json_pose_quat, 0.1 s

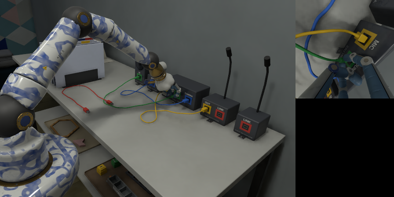R 748 50 51, 63 -2 -78, 78 -3 63, 18, tips 0 28 102, 10 -1 142, -12 -1 142. Base. Camera -18 -616 513, 60 67 -44, 75 -65 4
{"arm": {"position": [0.748, 0.050, 0.051], "rotation": [0.239, 0.677, 0.655, 0.234], "gripper": 0.018, "thumb": [0.000, 0.028, 0.102], "index": [0.010, -0.001, 0.142], "middle": [-0.012, -0.001, 0.142]}, "base": [0.000, 0.000, 0.000]}

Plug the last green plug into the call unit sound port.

{"arm": {"position": [0.760, 0.050, 0.051], "rotation": [0.240, 0.677, 0.655, 0.235], "gripper": 0.017, "index": [-0.011, -0.002, 0.130], "middle": [0.009, -0.003, 0.131]}}
